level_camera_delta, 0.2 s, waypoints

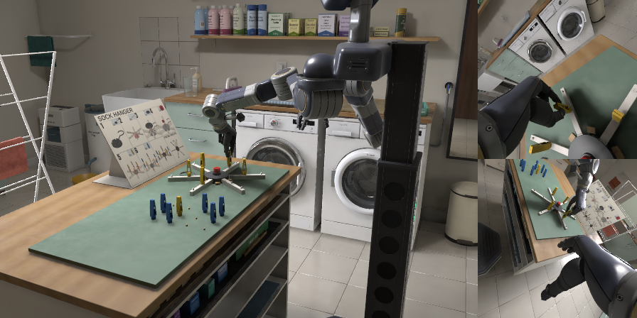R 312 431 1839, 0 100 0, -94 0 -33, 96, tips 15 -12 123, 21 106 124, 4 106 125, -13 107 122, -28 104 102. L -41 512 1721, -1 100 -1, -39 -1 -92, 3, tips 15 -33 124, 16 -57 125, 6 -45 64, -10 -42 57, -22 -41 52. Base. Camera 603, 0 30 95, 100 1 0

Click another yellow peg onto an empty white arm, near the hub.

R500500500 L500503499500500500498t501494498i501506498m500500500r500501500l501501501 B500500500
